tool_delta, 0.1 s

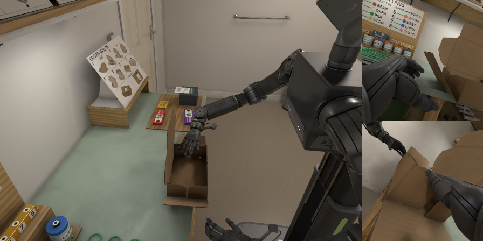R 50 731 803, -12 87 -48, -32 -49 -81, 24, tips 42 89 62, 23 121 81, 3 129 85, -15 121 82, -34 103 72. L 120 707 448, -41 30 86, 88 38 29, 66, tips 12 0 105, 18 -79 106, 3 -78 106, -11 -79 102, -23 -79 90. Base. Camera 1599, 0 56 83, 100 1 0

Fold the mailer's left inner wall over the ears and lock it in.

R500498505500500500501t500499502i500501499m500500500l500501496 L488480506497491521501t500500500i500500500m500500500r500500500l500499500 B500500500
